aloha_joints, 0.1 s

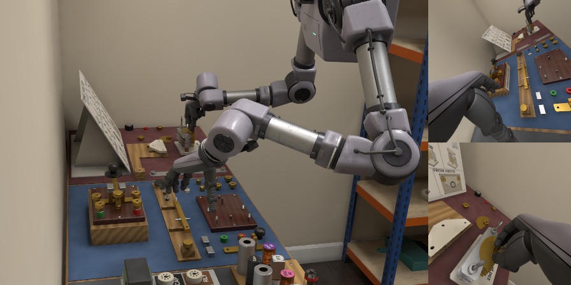R joints -9 21 93 -19 -75 83, 380 -502 93, 3 -4 -100, 27 -96 4, 11, tips 14 34 123, 22 60 124, 5 62 124, -12 43 56, -28 40 51. L joints -17 37 127 56 -68 -30, 369 289 188, 3 -4 -100, -64 77 -5, 96, tips 15 12 123, 26 -105 124, 5 -106 125, -16 -106 122, -40 -102 103. Torso joints 564. Base. Camera 390 1381 721, -5 -94 -34, -100 3 5
[-0.293, 0.642, 2.211, 0.969, -1.185, -0.529, 1.00, 0.015, 0.012, 0.123, 0.026, -0.105, 0.124, 0.005, -0.106, 0.125, -0.016, -0.106, 0.122, -0.040, -0.102, 0.103, -0.152, 0.364, 1.626, -0.323, -1.313, 1.448, 0.12, 0.014, 0.034, 0.123, 0.022, 0.060, 0.124, 0.005, 0.062, 0.124, -0.012, 0.043, 0.056, -0.028, 0.040, 0.051, 0.564, 0.000, 0.000, 0.000]

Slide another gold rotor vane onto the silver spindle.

[-0.293, 0.642, 2.210, 0.969, -1.185, -0.529, 1.00, 0.015, 0.012, 0.123, 0.026, -0.105, 0.124, 0.005, -0.106, 0.125, -0.016, -0.106, 0.122, -0.040, -0.102, 0.103, -0.152, 0.365, 1.626, -0.323, -1.313, 1.448, 0.00, 0.015, 0.039, 0.122, 0.022, 0.057, 0.123, 0.005, 0.059, 0.123, -0.012, 0.043, 0.055, -0.027, 0.039, 0.051, 0.564, 0.000, 0.000, 0.000]
